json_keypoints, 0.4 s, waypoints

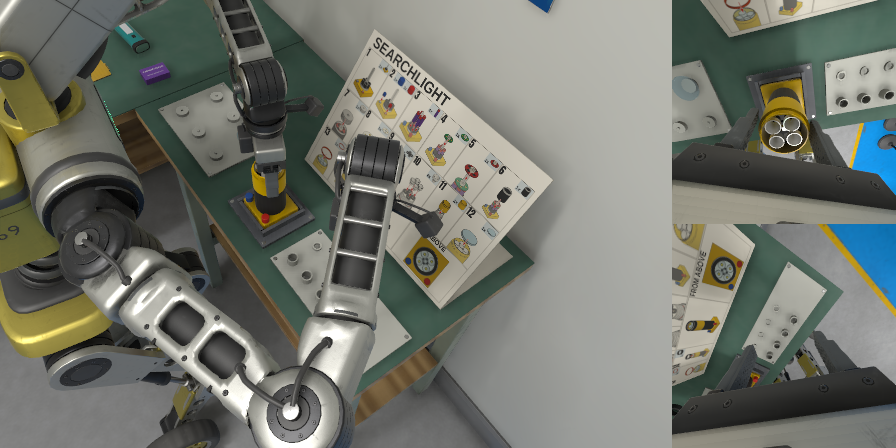R 353 -295 183, 0 0 -100, -62 -78 0, 80. L 326 -44 116, 0 0 -100, -30 -95 0, 69. Base. Camera 89 -610 860, 32 46 -83, 87 -49 6
{"right": {"points": [352.9, -294.8, 302.6, 384.4, -255.6, 182.8, 322.1, -333.6, 182.5]}, "left": {"points": [326.0, -43.7, 235.6, 312.9, -86.4, 115.7, 339.8, -1.8, 115.5]}, "base": [0.0, 0.0, 0.000]}

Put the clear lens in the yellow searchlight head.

{"right": {"points": [353.0, -294.7, 302.6, 384.4, -255.6, 182.7, 322.1, -333.6, 182.5]}, "left": {"points": [325.9, -43.5, 239.1, 312.1, -86.0, 119.2, 340.5, -2.0, 119.0]}}
